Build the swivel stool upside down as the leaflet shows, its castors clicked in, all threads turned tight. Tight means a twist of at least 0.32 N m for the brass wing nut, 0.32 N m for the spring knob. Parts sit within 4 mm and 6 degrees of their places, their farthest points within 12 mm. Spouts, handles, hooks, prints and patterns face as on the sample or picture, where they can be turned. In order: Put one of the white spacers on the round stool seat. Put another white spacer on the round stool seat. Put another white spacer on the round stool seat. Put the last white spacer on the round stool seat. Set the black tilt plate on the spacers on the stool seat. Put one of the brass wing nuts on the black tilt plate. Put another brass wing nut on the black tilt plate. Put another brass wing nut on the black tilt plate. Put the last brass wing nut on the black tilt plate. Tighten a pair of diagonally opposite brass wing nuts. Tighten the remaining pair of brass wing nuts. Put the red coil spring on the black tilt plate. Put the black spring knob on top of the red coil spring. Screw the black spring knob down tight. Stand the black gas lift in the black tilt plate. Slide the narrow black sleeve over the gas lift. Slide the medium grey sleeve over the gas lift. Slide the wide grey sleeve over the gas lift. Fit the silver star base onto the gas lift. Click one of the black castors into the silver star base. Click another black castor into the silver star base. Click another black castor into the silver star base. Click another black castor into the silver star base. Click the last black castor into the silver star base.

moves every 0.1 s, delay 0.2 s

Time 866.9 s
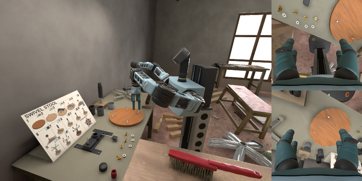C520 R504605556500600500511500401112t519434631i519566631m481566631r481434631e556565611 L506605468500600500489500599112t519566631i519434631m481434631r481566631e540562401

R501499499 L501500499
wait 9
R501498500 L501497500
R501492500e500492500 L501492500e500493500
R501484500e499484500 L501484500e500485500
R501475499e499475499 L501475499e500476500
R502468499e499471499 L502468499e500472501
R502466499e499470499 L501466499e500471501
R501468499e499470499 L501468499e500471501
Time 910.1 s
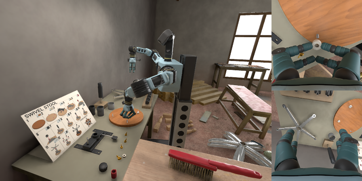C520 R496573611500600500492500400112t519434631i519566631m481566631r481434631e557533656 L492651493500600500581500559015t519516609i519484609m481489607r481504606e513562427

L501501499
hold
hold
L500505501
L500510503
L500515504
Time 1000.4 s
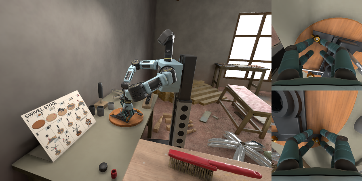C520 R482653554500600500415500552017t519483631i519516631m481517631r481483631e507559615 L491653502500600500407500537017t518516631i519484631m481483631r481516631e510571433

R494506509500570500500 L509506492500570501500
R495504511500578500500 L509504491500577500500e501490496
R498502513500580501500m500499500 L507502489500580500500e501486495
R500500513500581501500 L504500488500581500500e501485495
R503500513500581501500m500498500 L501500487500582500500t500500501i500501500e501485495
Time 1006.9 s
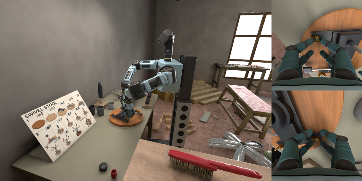C520 R481653555500600500428500569017t519483631i519516631m481517631r481483631e507560617 L491653502500600500417500555017t519517631i519483631m481483631r481516631e509568433

R496504511500573500500e503504507 L508504491500573500500
R498501513500579501500r500501500e504502510 L507501489500579500500
R500501513500581501500m500499500e504501510 L505500488500581500500e501485495
R503500513500581500500 L502500487501581500500e501485496
R506500512500581500500 L499500487500581500500e501486496
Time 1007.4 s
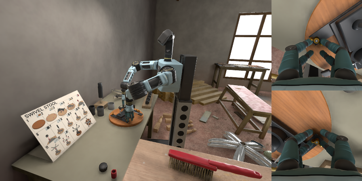C520 R480655558500600500493500600017t519483631i519516631m481517631r481483631e508563618 L493655499500600500476500597018t519517631i519483631m481483631r481516631e509568432

R508500511500582500500 L495500488500582500500e500486497
R510500509501582500500m500498500 L493499490500582500500i500501499e498488501
R512500507501582500500r500502500 L491499492500582500500i500502499e497488502
R513500504500581500500r500502499 L489499495500581500500e495487504
R513500501500581500500 L488499498500582500500e495492505
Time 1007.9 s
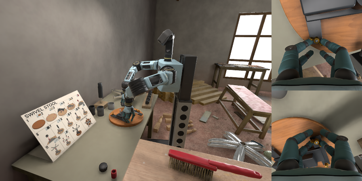C520 R482655562500600500586500550017t519483631i519516631m481517631r481482631e510563623 L492655494500600500576500564018t519517631i519483631m481483631r481516631e510562431

R513500499500582500500 L488499500500582500500e496499505
R513499496500582500500 L489500503500582500500t499500500
R511499494500578500500 L490500505500577500500t499500501
R508499495500557500500r500503500 L493499505500557500500
R505500497500533500500 L497499504500533500500i500502500
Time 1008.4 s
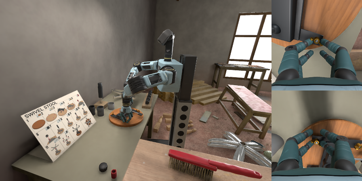C520 R487655562500600500583500445017t519483631i519516631m481517631r481483631e512566626 L487656493500600500592500460018t518517631i519483631m481483631r481516631e508559432

Lt500499500
Rm500498499r500502499
hold
Lt500499499
hold
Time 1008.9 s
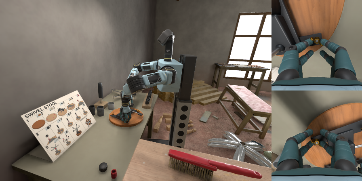C520 R488655561500600500555500417017t519483631i519516631m481516631r481484631e513568626 L486655495500600500569500428018t518517632i519483631m481483631r481516631e507559434

R500497502500486500500 L503498499500487500500t501499499
R497494505500463500500 L506494497500463500500
R493490506500441500500m500500499e498486501 L509490496500440500500
R491488506500427500500m500501500r500501500e497485499 L512488496500427500500
R488487504500421500500r500499500e496484497 L514488498500421500500i500499500
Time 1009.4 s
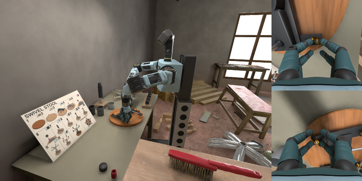C520 R488655562500600500572500430017t519483631i519516631m481515631r481484631e513568626 L486655494500600500583500444016t519516631i519484631m481483631r481516631e508559433

R488490502500419500500e496486496 L514490500500419500500t500501500
R488492499500419500500 L512492503499419500500
R489495496500418500500 L512495506499419500500e501505499
R490497494500418500500 L510497509500419500500
R492498492500418500500 L508499511500418500500
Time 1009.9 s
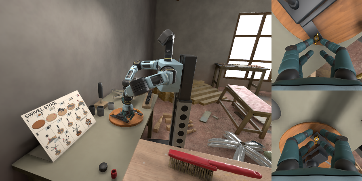C520 R483651562500600500595500530017t519483631i519516631m481516631r481484631e512562625 L491651494500600500589500546017t519517631i519484631m481483631r481516631e511561429

R494499490499419500500 L506500512500418500500
R497500488499419500500 L504500513500418500500
R499500487499419500500 L501500513500419500500e495510508
R502501488499418500500 L498501513500419500500
R505504488500418500500e495499487 L495504511500418500500
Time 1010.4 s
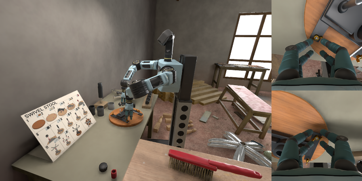C520 R480650559501600500515500599017t519483631i519516631m481516631r481484631e509561621 L494650498500600500498500600018t519517631i519483631m481483631r481516631e511565430

R507510490499418500500e495500487 L492510510500418500500
R506513493499445501500e496503489 L495513506500445500500
R501514500500493501500e499506496 L500514501500493501500
R497510505500538501500 L505510496500538501500
R496506510500566500500 L508506492500565501500
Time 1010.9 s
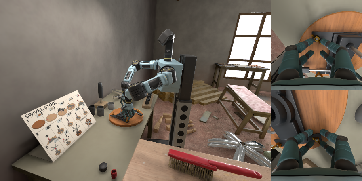C520 R481653555500600500425500567017t519483631i519516631m481516631r481484631e507561616 L491653502500600500415500553018t519517631i519483631m481483631r481516631e509570433

R496502512500577500500 L507502490500576500500
R499501513500580500500 L506500489500580500500e501486495
R502500513500581500500 L503500488500581500500t499499500e500484496
R504500513500581500500m500500501r500500501 L500500488500582500500
R507500512500582500500 L497500488500582500500i500501500
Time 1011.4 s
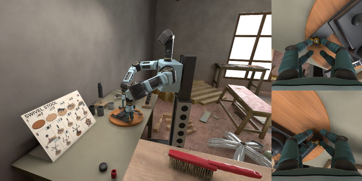C520 R480655558500600500504500600017t519483631i519516631m481517631r481483631e508563618 L494656498500600500486500599019t519517631i519483631m481483631r481516631e510568432

R509500510500582500500 L494499489500582500500
R511500508501582500500r500501500e506504511 L492500491500582500500
R512500505501581500500m500499500e505503509 L490500493500581500500i500502499
R513500503501581500500e504505506 L489500496500581500500
R513500500500581500500m500499499e504507505 L488499498500582500500
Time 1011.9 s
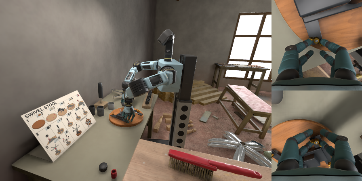C520 R482655562500600500592500540017t519483631i519516631m481517632r481483632e511565624 L492656494500600500583500556018t518517631i519482631m481483631r481516631e510563430

R513500497500582500500r500502499e504509504 L488499502500582500500e493495508
R512500495500582500500e503510501 L489499505500582500500i500502500e492498507
R508498496500555500500m500498499 L493497504500555500500t501499500
R502494500500508500500 L500494501500508500500
R496490504500463500500 L507490498500463501500
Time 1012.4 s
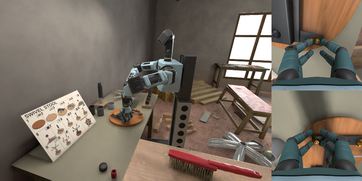C520 R487656562500600500577500436017t519483631i519516631m481518631r481483631e513568626 L487656494501600500587500450017t518517631i519483631m481483631r481516631e508559433

R492487505500435500500 L512488497500435501500
R490488504500423500500m500499500 L513488498500423500500t500501500
R488490502500420500500m500500501r500499500e496486496 L513490500500420500500i500499500e507504492
R488493499500419500500 L512492504500419500500
R488495496500419500500m500501500 L512495506500418500500
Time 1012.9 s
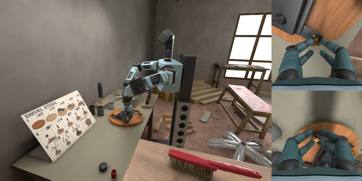C520 R485652563500600500599500486017t519483631i519516631m481516631r481484631e513565627 L489652493500600500600500503016t519516631i519484631m481483631r481516631e510560430

R490497494500418500500 L510497509500418500500
R492498492500418500500 L509499510500418500500
R494499490500418500500 L506499512500419500500e496509506
R497499488499419500500 L503500513500419500500
R499500487499419500500 L500500513500419500500
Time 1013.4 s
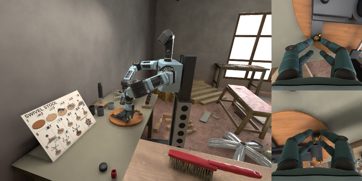C520 R480650561500600500556500583017t519483631i519516631m481517631r481483631e511562623 L493650496500600500541500591017t519517631i519483631m481483631r481516631e512564428

R502501488499419500500e494495487 L498501513500418500500
R505504489500418501500e495498488 L495504512500418500500
R507509490500418501500e495501487 L493509510500418500500
R506512493 L495513506500443500500
R502513499500489500500 L500514501500487500500
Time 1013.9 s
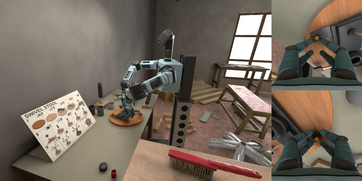C520 R480651556500600500450500587017t519483631i519516631m481517631r481483631e508561618 L492651501500600500436500577017t519517631i519483631m481483631r481516631e510568431

R498510504500532500500 L505510497500529500500
R496506508499558500500 L507506494500555501500e500494498
R497503509499557500500m500499500 L507502494500554501500e499490498
R498501506500539500500r500501500 L505501496500537500500t499499500e499492498
hold
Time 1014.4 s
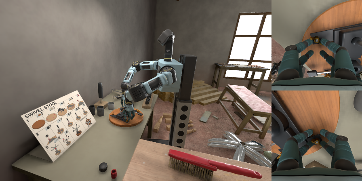C520 R480655556500600500455500589017t519483631i519516631m481518631r481483631e508564617 L493655501500600500438500578018t519517631i519483631m481483631r481516631e510571433

R500500501
L501500500500502500500i500501500
Rm500498500
Rr500501500
R501500501500503500500 L502499500500503500500
R501500504500521500500m500498500 L502500497500521500500
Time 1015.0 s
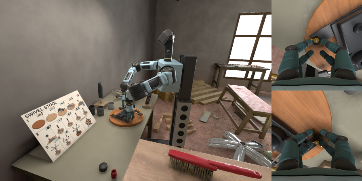C520 R480655557500600500478500598017t519483631i519516631m481517631r481483631e508564618 L493656500500600500458500591018t518517631i519483631m481483631r481516631e510569432

R501500507500541500500 L503500494500541500500
R502500510500557501500r500502500 L502500491500558500500t500499500i500501499
R504500511500565501500e505501511 L501499490500565500500
R506500510500568501500e505500511 L499499489500568500500i500502499
R506500509500565500500m500498499 L497499490500565500500
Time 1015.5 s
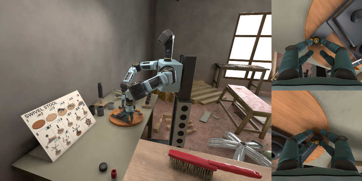C520 R480655559500600500512500599017t519483631i519516631m481517632r481483631e509565620 L494656498500600500491500600018t518517631i519483631m481483631r481516631e510568431

R505500506500548500500 L497500493500548500500i500502500
R503500504500528500500
Rr500502499 Li500502500
R501500501 L501499500500504500500
hold
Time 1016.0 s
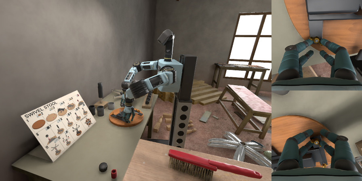C520 R481656562500600500577500564017t519483631i519516631m481516631r481483632e511565623 L493656495500600500562500578018t519517631i519483631m481483631r481516631e511565430

Rm500499499
Lt500499499
R503499501500511500500 L499500499500511500500
R505499503500531500500 L497500497500531500500i500503499e497493502
R508499504500550500500m500499500 L494500496500550500500
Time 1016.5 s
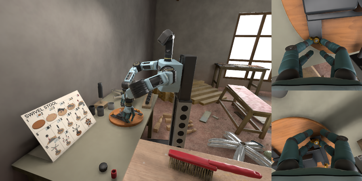C520 R481656562500600500579500561017t519483631i519516631m481516631r481483631e511566623 L493656495500600500565500576018t519517631i519483631m481483631r481516631e511564430

R510500503500562500500 L492499496500562500500
R512500502500567500500m500499500 L491499497500567500500
R512500500500569500500m500499500e503506504 L490499499500569500500e494490508
R510500499500558500500 L491499500500558500500t499499500
R507500499500538500500 L495499502500538500500
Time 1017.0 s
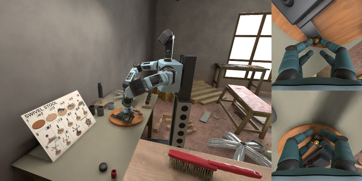C520 R484656563500600500600500504017t519483631i519516631m481517631r481483631e513568626 L490656493500600500597500525018t519517631i519483631m481483631r481516631e510562431

hold
Rr500503499
Lt499498500
L501500501
Rm500498500 Lt499497500
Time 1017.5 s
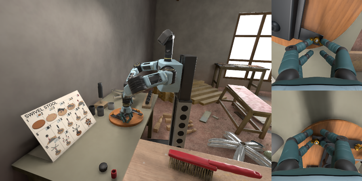C520 R486656562499600500589500455017t519483631i519516631m481517631r481483631e513569626 L488656493501600500597499474018t519518631i519483631m481483631r481516631e508559432

R502500501500503500500 L501500501500503500500
R503500500500515500500r500504499 L499499502500515500500
R505500498500528500500 L496500503500530501500
R506500497500539500500 L495500504500542501500i500504499
R506499497500538500500 L495499505500541500500t500497499
R502496500500507500500 L500496502500509500500
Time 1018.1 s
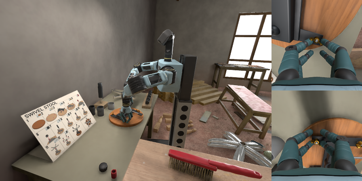C520 R487656562500600500583500444017t519483631i519516631m481517631r481483631e514569627 L487656493501600500593499462018t519517632i519483631m481483631r481516631e508559433

R497493504500470500500r500505499e498490501 L505493499500471500500t499497498e504498497
R493489506500440500500 L510489498500441501500t498496498i500504498
R490486506500426500500m500498499 L513486498500426501500
R489488503500421500500m500499499r500503499 L514488500500421500500t500499500
R488491500500420500500m500501500r500499500 L513491502500420500500t501502501i500499501
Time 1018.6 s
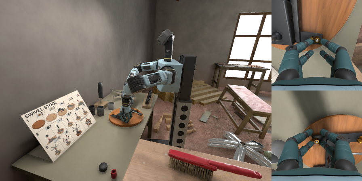C520 R487654562500600500584500446017t519483631i519516631m481516631r481485631e514568627 L487654494500600500592500462015t518515631i519484631m481483631r481516631e508558432

R488494497500419500500r500497500 L512494505500419500500i500497501e504507496
R489496495500419500500r500497501 L511497507500419500500e502507498
R491497493500418500500 L510498510500418500500e499508502
R493499491500418500500 L508499511500418500500e498509503
R495499489499418500500 L505499512500418500500
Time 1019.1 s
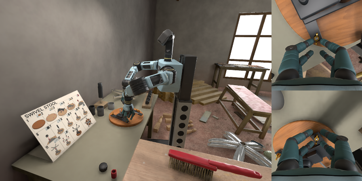C520 R482651562500600500587500550017t519483631i519516631m481516631r481485631e512564625 L492651494500600500577500564016t519516631i519484631m481483631r481516631e511561429

R497499488499419500500 L502499513500419500500
R500500487499419500500 L499500513500419500500
R503502488500419500500e494498486 L496502512500419500500
R506507489500418500500e495498488 L494507510500418500500
R508512491499426500500e496501489 L493512509500425500500
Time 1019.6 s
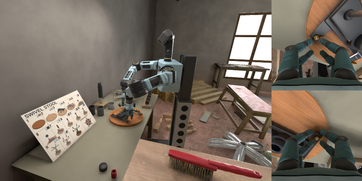C520 R480650558500600500493500600017t519483631i519516631m481516631r481484631e509563620 L493651499500600500476500597016t519516631i519483631m481483631r481516631e510565431

R505514496499463500500 L497514505500462500500
R500512501499506500500 L502512500500505501500
R497508505500540500500 L506508496500539501500e498495501
R496504508500557500500 L508505494500555500500
R497503510500563501500r500501499 L507503493500561500500
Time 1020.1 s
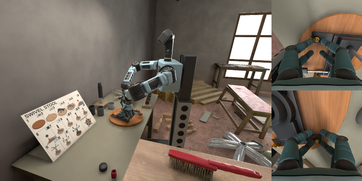C520 R481655555501600500427500568017t519483631i519516631m481517631r481483631e508563617 L491654502500600500416500554018t519517631i519483631m481483631r481516631e509570433

R498503511500562500500m500497499 L506503492500560499500i500502500
R499503508500547500500 L504503493500545499500
Rm500497500 L502503496500527499500i500503500
R501502502m500496500r500503500 L501503498t497498500i500504500
Rr500504500 Lt496498500
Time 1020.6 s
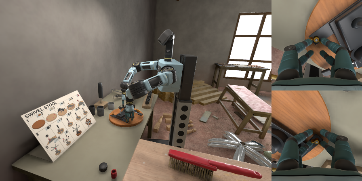C520 R479655558500600500492501600017t519483631i519516631m481518631r481481631e509565619 L494655499500600500472500596020t521518631i519481631m481483631r481516631e509567432

Li500505500
Rr500505499
R501502500500501500500m500495499 L501503500500500500500t495497499i500506500
R501502500500496500500r500505499 L500503501500495500500
R502502498500485501500r500506499 L500502503500483499500t495497499i500506499
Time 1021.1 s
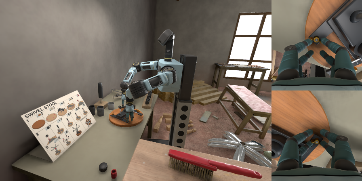C520 R479655558500600499501501600017t519483631i519516631m481518631r481481631e509566620 L494655499500600500480500598020t521518631i519481632m481483631r481516631e509566432

R502501496500472501500m500494499 L499500505500470499500t495496499i500506499
R503494494500460501500r500506499 L498493507500458499500t495496499i500506499
R504482492500452500500e497486496 L497482507500452500500e499498500
R510473490500447500500e497480498 L494468508500458500500i500505498e498490500
R520470488500446500500m500500499r500501500 L489457508500473500500t500498499i500502499
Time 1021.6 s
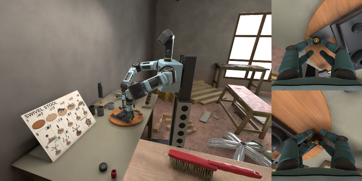C520 R480655557500600500475500597017t519483631i519516631m481516631r481484631e509565619 L493655500500600500453500588018t516517631i519483632m481483631r481516631e509568433

R532473485500444500500m500503500r500497500 L478453511t502502500i500498500
R540479483500442500500 L464452515t504503500i500496500
R546484481500440500500m500503501 L450457519t503502501
R550489480500439499500 L439466523i500498500
R550494481500440499500 L434483525
